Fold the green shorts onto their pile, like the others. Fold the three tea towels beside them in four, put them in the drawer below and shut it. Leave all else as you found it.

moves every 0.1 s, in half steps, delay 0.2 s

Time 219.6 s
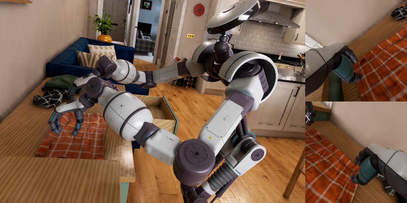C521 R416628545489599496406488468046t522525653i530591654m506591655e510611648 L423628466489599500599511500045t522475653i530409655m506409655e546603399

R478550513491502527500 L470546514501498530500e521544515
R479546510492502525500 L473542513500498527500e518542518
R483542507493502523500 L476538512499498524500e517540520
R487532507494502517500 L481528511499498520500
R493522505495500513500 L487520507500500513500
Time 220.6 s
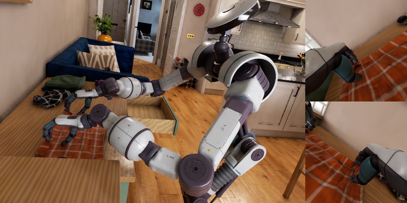C521 R407644549459590487414457472045t522525653i530591654m506591655e525623651 L412642471458591499591542502045t522475653i530409655m506409655e553617405

R489500499 L487500498
R484500496e487494494 L481502497
R478500495e485494490 L473500495
R471500495500502500500e483496485 L469500495
R469502495 L464500495
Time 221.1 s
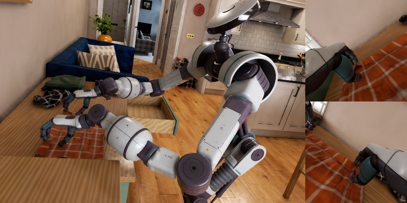C521 R404644548459590487414457472045t522525653i530591654m506591655e523622650 L408642471458591499591542502045t522475653i530409655m506409655e550617407

R467500495 L464502495
R467500495 L465500494
R467498495 L468498493
R466496496 L467496495
R466488496 L468492493
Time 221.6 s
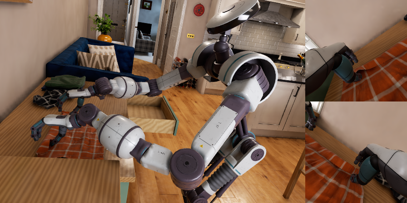C521 R395644547460591488413458473045t522525653i530591654m506591655e518622645 L398642469458591499591542502045t522475653i530409655m506409655e544616411

R468484497498500499500 L469488491e479484507
R467480499 L471486490e479482505
R466484501 L473486491e481486506
R464492500 L473492491e483490507
R464498500 L472498488e482492509
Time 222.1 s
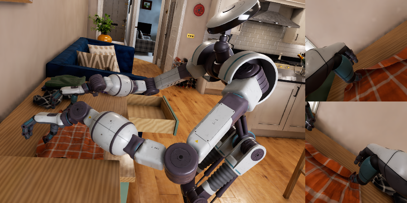C521 R386641546460591487413458473045t522525653i530591654m506591655e512618641 L390639467458591499591542502045t522475653i530409655m506409655e539612413

R466502496 L472502488e484492510
R463504497 L473504487e486494511
R463510497 L474506489e486494511
R465512498 L477510488e486496511
R465508498 L474508489e486494511
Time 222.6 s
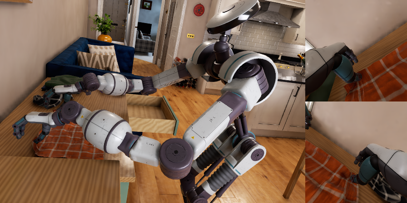C521 R377642546460591487413458473045t522525653i530591654m506591655e507616636 L384640464458591499591542502045t522475653i530409655m506409655e535610416

R464506500 L475506487e486492511
R463504497 L475504487e486492511
R464504495 L477504488e486494511
R464504495 L476504490e485494512
R462502499 L474502489e485492512
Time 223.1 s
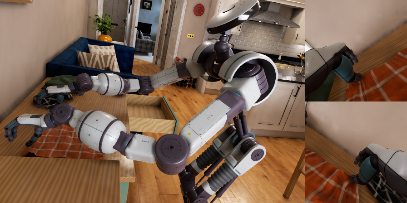C521 R368644545460591487413458473045t522525653i530591654m506591655e502614630 L377642461458591499591542502045t522475653i530409655m506409655e531608418

R467502499 L476502490e486490511
R474504498 L482504491e488494510
R479500498 L487502495e492496507
R485500499 L491500496e493496505
L495500497e496498503
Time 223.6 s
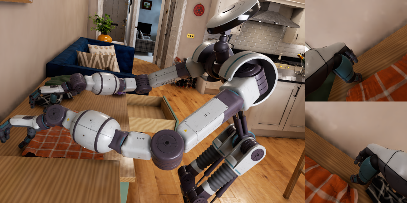C521 R360645545460591487413458473045t522525653i530591654m506591655e498611624 L371643459458591499591542502045t522475653i530409655m506409655e527606421

Le499500502
L500500500
hold
R500498500t500498500i500502500m500502500 L502498501t500501500i500499500m500499500
R501490498501496498500t500495500i500506500m500505500 L507490504499504497500t500505500i500495500m500495500
R507478495504492497500i500505500 L514478507500508496500
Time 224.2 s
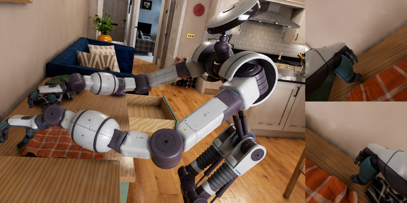C521 R359644544460591487413458473047t522524653i530592655m506592655e498611624 L371642459458591499591542502046t522475653i530409655m506409655e527606422

R513460491504486493500 L525460513499514493500t500504500m500496500
R518452487505480489500 L537452521499520488500t500502500
R519450485506476487500 L544448524498526486500e504446453
R522458479507472486500 L550454530499530484500
R524470479508468488500 L556468531499532484500
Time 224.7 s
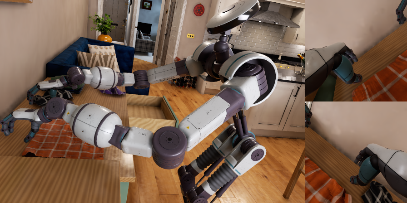C521 R362635542468594486416465460055t522520653i530596655m506596655e494602627 L378633463464593503593536489055t521480653i530404655m506404655e528598413

R522476478507468490500 L558478531498532486500
R525486477507468490500 L561484535497534487500
R524486474509468491500e482468487 L562486538495534488500
R525488472509468491500e482470482 L563486539495534488500
R526488471509466491500 L565488540497534487500
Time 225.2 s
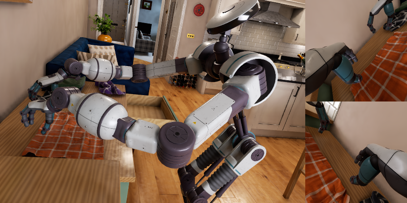C521 R370630535480597486428476435055t522520653i530596655m506596655e489593627 L394627472477597507589524461055t521480653i530404655m506404655e531591405

R526494471507466490500 L565494540497534487500
R525494468507468490500 L562494540496532489500
R525494468509468491500 L560496541495532488500e498486495
R528498467508468493500 L559498543495534488500
R525500468507470495500 L556500544496534491500
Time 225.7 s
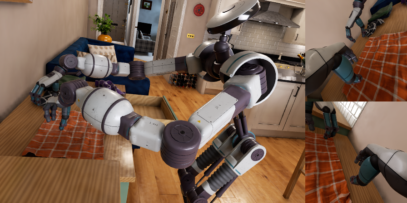C521 R377628527492599489450486415055t522520653i530596655m506596655e485588619 L411625482488599508576514436056t521480653i530404655m506404655e533587402

R528506467508470497500 L556504544496534494500
R529510465508470497500 L556510544496534494500
R530514463508470497500 L554514545496534496500
R528518463507470499500 L553520547496536496500
R529524461507468499500 L552524548496536496500e489506512
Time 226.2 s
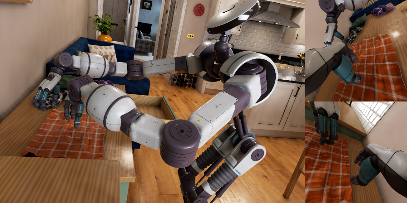C521 R385629519497600494475494403055t522520653i530596655m506596655e482586609 L426627493494600505553508416056t521480653i530404655m506404655e532588403

R529528461508470497500 L550528548496534496500
R528530458508470497500e492490449 L548528547497532496500
R526528462505472498500 L543528544497530496500
R522528469504476500500 L537528539497526496500
R519524476504482500500 L528524530497520496500
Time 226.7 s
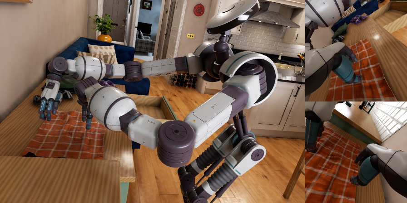C521 R392636509499600499503499400055t522520653i530596655m506596655e480585597 L439634505498600503526503403056t521480653i530404655m506404655e530591407

R511516483503488499500 L519516521498514499500
R505506489 L508506511498508499500
L504502502
hold
hold
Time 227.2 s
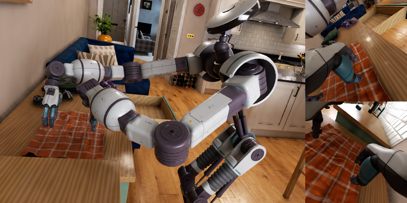C521 R395640505499600501513501401055t522520653i530596655m506596655e480586592 L444637510500600501515501401056t521480653i530404655m506404655e528592410

R500504500 L500504500
R500508500 L500508500
R500514500503500499500 L499514497
R500518500 L499518497
R501522498 L499522497
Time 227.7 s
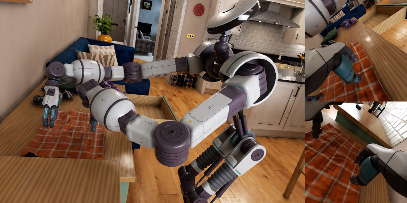C521 R395641505499600502512502401055t522520653i530596655m506596655e480586591 L444639510500600501515501401056t521480653i530404655m506404655e528593410

R502524501 L499524497
R502522501500498500500 L500522496
R500518500 L500520496
R499512497 L499514497
R500510500 L499510497
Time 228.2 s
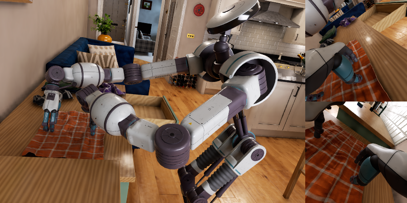C521 R395647505500600502513502401055t522520653i530596655m506596655e480588590 L444645509500600501515501401056t521480653i530404655m506404655e529596410

hold
L500502500
hold
hold
hold
R500504500 L500504500
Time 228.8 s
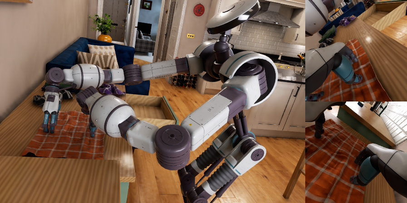C521 R395648505500600502513502401055t522520653i530596655m506596655e481589589 L443646508500600501515501401056t521480653i530404655m506404655e530596410

R500508500 L500508500
R500510500 L500510500
R498508499 L500508500
R500508500 L502508501
R499510502 L502510501
R499512502m500501500
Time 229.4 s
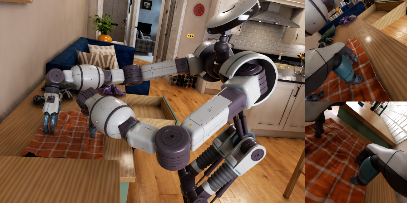C521 R395650505499600502513502401055t522520653i530596655m506596654e481589589 L443647508500600501515501401056t521480653i530404655m506404655e530597410

L500510500
hold
Ri500501500
Li500499500
hold
Ri500501501 Lt501500500
R499512502501500498500m500501501 L500510500501500498500
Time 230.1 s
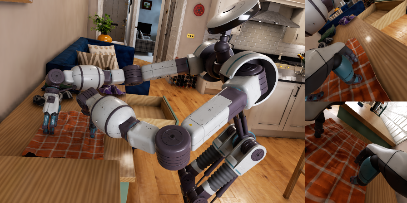C521 R395650505499600501513501401056t522520653i530596654m506596654e481590589 L444648508499600500515500401056t521480653i530404655m506404655e530597411

R499512502498500499500m500502501 Lt502501500i501499500
hold
L500510500500500500500
Lt502500500
Rt500499501 Li500499500
Rm500501500
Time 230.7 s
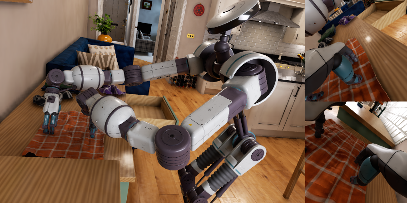C521 R395650505500600500513500401056t522520653i530596655m506596655e481590589 L443648509499600500515500401056t521481653i530404654m506404655e530597411

hold
Lt502500500
Rt499499500
Rt500502500i500498500m500499500 Lt501498500i500501500m500502500
Rt500505500i500494500m500495500 Lt500495500i500505500m500505500
R499510502
Ri500493500m500495500 Lm500505500
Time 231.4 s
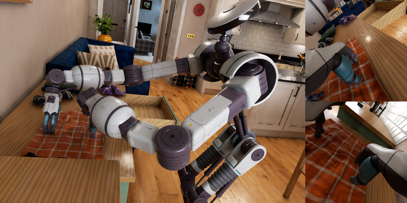C521 R395650505500600500513500401055t522520654i530596655m506596655e481590589 L444648509499600500515500401056t521480653i530404654m506405655e530597411

R497512501t500505500i500493500m500495500 Lt500496500i500504500m500505500
Rt500505500i500493500m500495500 Lt500496500i500504500m500505500
Rt500505499i500492499m500495500 Lt500496500i500504500m500505500
R499512502t500506499i500492499m500495500 Lt500496500i500504500m500505500
Rt500506500i500492500m500495500 Lt500495500i500504500m500505500
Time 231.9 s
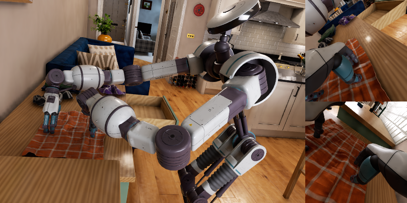C521 R395650505500600500513500401043t521524654i530588655m506588655e481590589 L444648509499600500515500401045t521477653i530410654m506412655e530597411

Ri500494500m500495500 Li500504500m500505500
Rt500504500i500493500m500495500 Lt500495500i500504500m500506500
Rt500505500i500492499m500495500 Lt501494500i500504500m500506500
Rt500506500i500492499m500495500 L497508501i500504500m500506500
Rt500506500i500492499m500495500 Lt501494500i500504501m500506500
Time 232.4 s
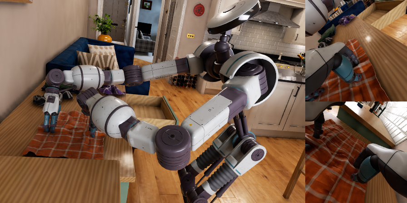C521 R395650505500600500513500401028t521531653i530579655m506579655e481590589 L444648508499600500515500401035t521474653i530417654m506420655e530597411

Rt500506500i500494500m500495500 L499510502t500494500i500504501m500506500
Rt500506500i500495500m500495500 L500510500t500493500i500505500m500506500
Rt500507500i500495500m500495500 Lt500494500i500507500m500506500
Rt500508499i500494500m500495500 Lt500494499i500507499m500506499
Rt500510499i500494500m500495500 Lt500493499i500506499m500507499
